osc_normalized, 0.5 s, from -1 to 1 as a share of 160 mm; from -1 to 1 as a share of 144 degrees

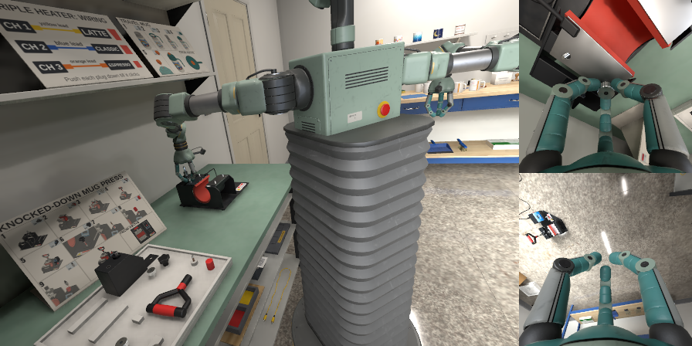R 105 -587 1096, 0 0 -100, 100 -6 0, 14, tips 0 -15 147, 13 8 146, -13 7 146. L 543 475 962, 0 0 -100, -90 -43 0, 19, tips 0 18 146, 15 -8 145, -15 -9 146. Base. Camera -588 534 1372, 87 -32 -38, -39 -91 -15

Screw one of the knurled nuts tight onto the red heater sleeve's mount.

[-0.002, -0.002, -0.001, 0.000, 0.000, 0.000, 0.80, 0.000, 0.000, 0.000, 0.000, 0.000, 0.000, 0.000, 0.000, 0.000, 0.002, -0.004, 0.004, 0.000, 0.000, 0.264, 0.61, 0.000, 0.072, 0.019, 0.048, -0.049, 0.019, -0.072, -0.045, 0.021, 0.000, 0.000, 0.000]
